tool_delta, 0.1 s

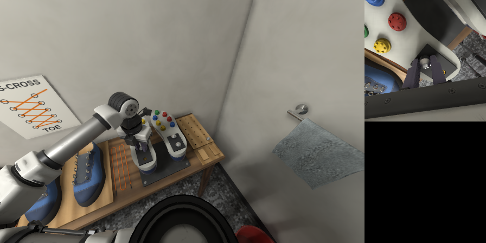R -170 466 301, 0 100 0, 97 -1 -23, 21. Base. Camera 640, 0 72 70, 100 0 0

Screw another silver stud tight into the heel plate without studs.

R501499499500500501515 B500500500
